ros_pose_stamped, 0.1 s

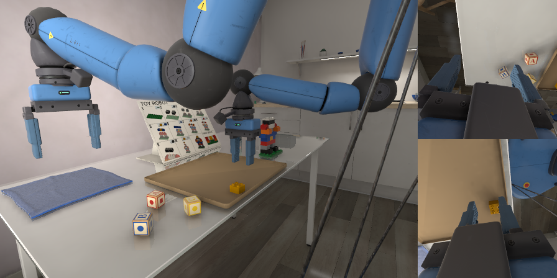R 385 -49 87, 0 0 -100, -100 -7 0, 41. L 509 373 183, 0 0 -100, 0 -100 0, 94. Base. Camera -17 484 276, 70 -69 -19, -70 -71 -3
right_pose: {position: {x: 0.3855, y: -0.0485, z: 0.0869}, orientation: {x: 0.733, y: -0.680, z: 0.001, w: 0.002}}
right_gripper: {position: 0.0406}
left_pose: {position: {x: 0.5086, y: 0.3725, z: 0.1827}, orientation: {x: -1.000, y: 0.000, z: 0.000, w: 0.000}}
left_gripper: {position: 0.0940}
base: {forward: 0.0000, left: 0.0000, turn_left: 0.000}

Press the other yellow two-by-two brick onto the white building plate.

right_pose: {position: {x: 0.3723, y: -0.0109, z: 0.0666}, orientation: {x: 0.732, y: -0.681, z: -0.002, w: -0.001}}
base: {forward: 0.0000, left: 0.0001, turn_left: 0.000}
